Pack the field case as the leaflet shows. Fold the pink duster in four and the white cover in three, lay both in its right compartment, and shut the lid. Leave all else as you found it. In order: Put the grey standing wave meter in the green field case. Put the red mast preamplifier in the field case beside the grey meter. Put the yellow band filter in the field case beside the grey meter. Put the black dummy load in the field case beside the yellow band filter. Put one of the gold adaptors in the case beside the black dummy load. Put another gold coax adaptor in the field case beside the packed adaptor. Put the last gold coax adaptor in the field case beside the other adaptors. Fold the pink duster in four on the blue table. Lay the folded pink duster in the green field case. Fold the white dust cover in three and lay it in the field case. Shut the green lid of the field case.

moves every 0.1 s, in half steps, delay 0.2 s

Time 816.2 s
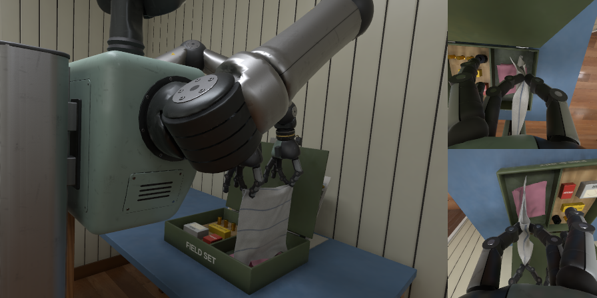C506 R521554456517597516430500572000t500494646i523578646m500509648r477578645e550449394 L555551489517597517569500428000t500513646i523422645m500496646r477423645e471455483

R468546531 L466546531
R466546531r500501500 L466546531e484534543
R466546531 L468546531e484540545
R468546531 L466546533500498500500e485536538
R468546531 L466546533e481540539
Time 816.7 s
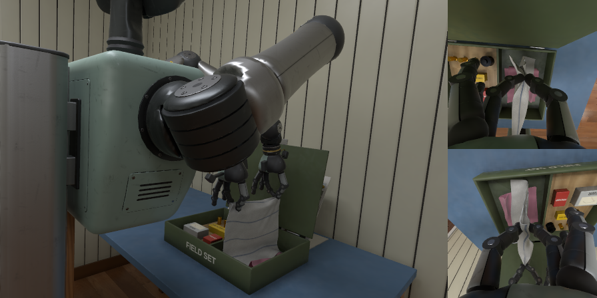C506 R512567465517597516430500572000t500494646i523578646m500509648r477578645e544458408 L546564498518597517569500428000t500513646i523422645m500496646r477423645e466461494

R468544531 L468544531e480542537
R468546531 L467546529
R469544528 L469544528
R474538523e468530533 L474536525
R481528519 L479528519e487528521
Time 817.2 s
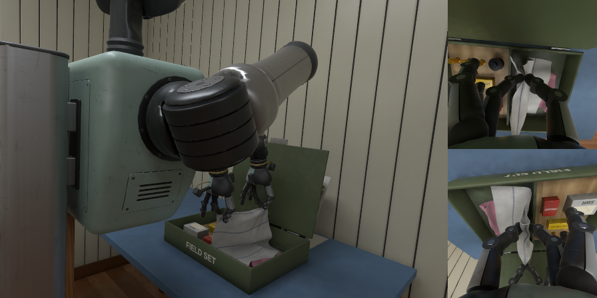C506 R503580474517597516430500572000t500494646i523578646m500509648r477578645e536468420 L537577507517597517570500428000t500513646i523422645m500496646r477423645e460470503

R490514507 L488516508
R496504501
hold
R501498496
hold
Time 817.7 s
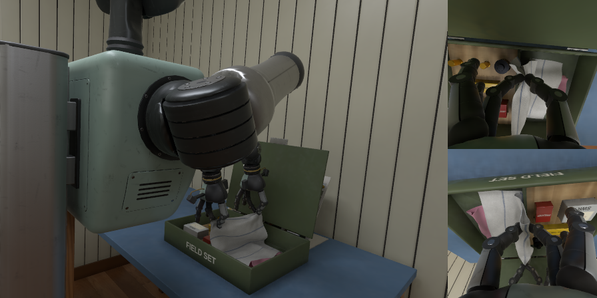C506 R500585477517597517430500572000t500494646i523578646m500509648r477578645e532471423 L535582510517597517570500428000t500513646i523422645m500496646r477423645e458474506

hold
hold
R501498496 L501498498
hold
hold
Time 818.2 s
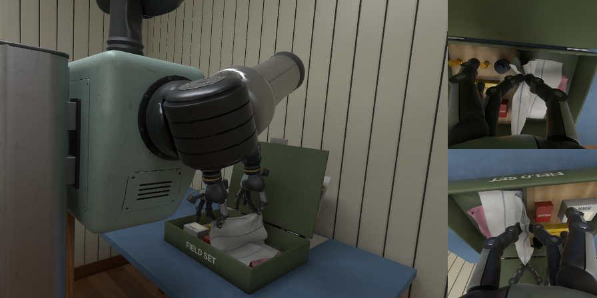C506 R500585477517597517430500572000t500494646i523578646m500509648r477578645e532471423 L535582510517597517570500429000t500513646i523422645m500496646r477423645e458474506

hold
hold
R510508486502502501500 L513508481502502501500
R523516474506504505500 L529522466506506505500
R533524465506506506500 L541530456508506506500
R537526464508508506500 L542534454508506506500
